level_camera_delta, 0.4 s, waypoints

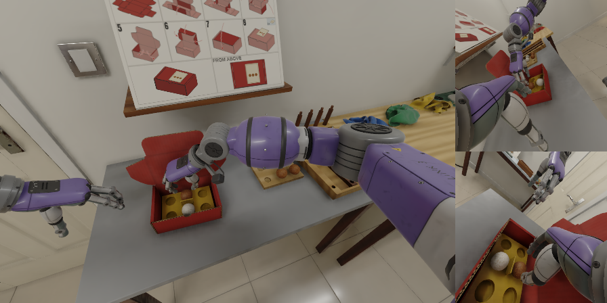R -136 446 330, -5 98 17, -100 -3 -9, 40, tips 15 19 125, 24 74 125, 6 74 125, -10 40 66. L -314 384 199, 7 100 4, -82 8 -57, 96, tips 15 12 123, 24 -106 124, 6 -106 125, -10 -40 67. Base. Head -15 42. Camera 530, 0 67 74, 100 0 0

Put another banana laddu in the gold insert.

R550480500500500500523t500488500i500513500m500513500r500500500 L500500500500500500500t500500499i500500500m500500500r500500500 B500500500
